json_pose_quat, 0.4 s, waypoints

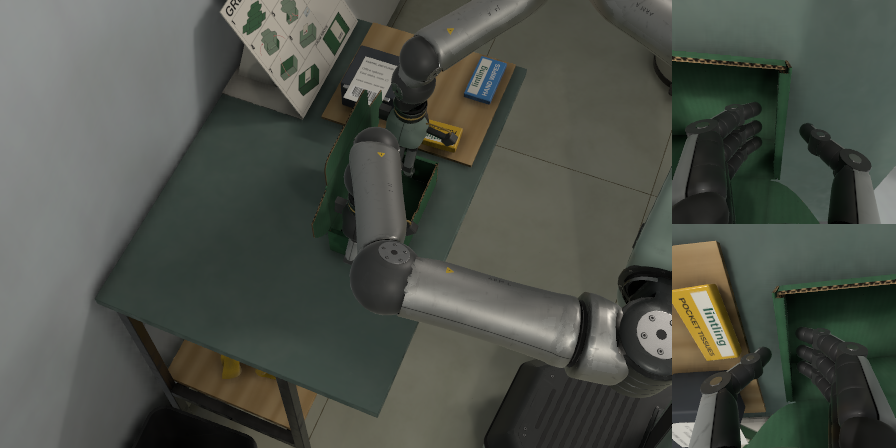R 603 -105 864, 6 0 -100, -9 100 0, 28, tips 0 -24 145, 23 22 147, 0 22 147, -23 22 147. L 581 111 860, 6 3 -100, -11 99 2, 43, tips 0 28 145, 23 -34 146, 0 -33 146, -23 -33 147. Base. Camera 139 826 2371, 29 -42 -86, -87 -49 -5
{"right": {"position": [0.603, -0.105, 0.864], "rotation": [0.029, -0.046, 0.999, -0.001], "gripper": 0.028, "thumb": [0.000, -0.024, 0.145], "index": [0.023, 0.022, 0.147], "middle": [0.000, 0.022, 0.147], "ring": [-0.023, 0.022, 0.147]}, "left": {"position": [0.581, 0.111, 0.860], "rotation": [0.033, -0.055, 0.998, 0.014], "gripper": 0.043, "thumb": [0.000, 0.028, 0.145], "index": [0.023, -0.034, 0.146], "middle": [0.000, -0.033, 0.146], "ring": [-0.023, -0.033, 0.147]}, "base": [0.000, 0.000, 0.000]}

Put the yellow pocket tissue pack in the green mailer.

{"right": {"position": [0.584, -0.119, 0.914], "rotation": [0.043, 0.023, 0.999, 0.001], "gripper": 0.041, "thumb": [0.000, -0.032, 0.145], "index": [0.023, 0.030, 0.147], "middle": [0.000, 0.030, 0.147], "ring": [-0.023, 0.031, 0.147]}, "left": {"position": [0.560, 0.116, 0.923], "rotation": [0.049, 0.011, 0.999, 0.003], "gripper": 0.039, "index": [0.023, -0.030, 0.146], "middle": [0.000, -0.029, 0.146], "ring": [-0.023, -0.030, 0.147]}}
